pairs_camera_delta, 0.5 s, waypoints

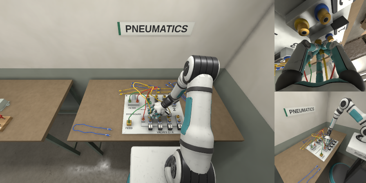R 114 195 949, -57 60 55, -80 -26 -54, 15, tips 0 -11 142, 12 -2 144, 12 13 144, -14 13 144, -13 -4 144. Base. Camera 933, 0 -64 -77

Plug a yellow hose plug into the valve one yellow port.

position x=-4 y=-6 z=-8 rotation rx=+2.2 ry=+10.0 rz=-8.2 grip=+3 thumb thumb_x=+0 thumb_y=-4 thumb_z=+2 index index_x=+5 index_y=-2 index_z=+1 middle middle_x=+0 middle_y=+1 middle_z=+1 ring ring_x=+1 ring_y=+2 ring_z=+1 little little_x=-4 little_y=-2 little_z=+1 | base forward=+0 left=+0 turn_left=+0.0
